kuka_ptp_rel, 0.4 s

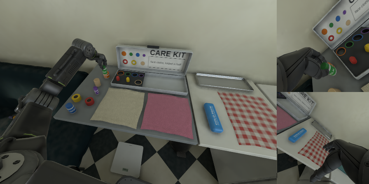R joints -65 69 92 127 88 -80 17, 350 -440 221, 0 0 -100, 100 0 0, 81, tips 13 -10 103, 18 89 104, 3 90 105, -11 90 102, -24 88 86. L joints 56 50 -33 78 49 -73 16, 643 405 128, 7 0 -100, -99 -10 -6, 18, tips 13 -25 104, 20 -55 105, 4 -56 105, -8 -34 48, -18 -34 44. Torso joints 691. Base. Head 16 46. Camera 130 22 513, 67 19 -72, 28 -96 0

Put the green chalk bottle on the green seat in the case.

R: PTP_REL {A1 0.03, A2 -0.09, A3 0.05, A4 0.07, A5 0.04, A6 -0.04, A7 -0.02}
L: PTP_REL {A1 8.99, A2 -14.81, A3 -5.14, A4 -14.68, A5 -7.75, A6 1.71, A7 1.65}
L: GRIP(3.2)
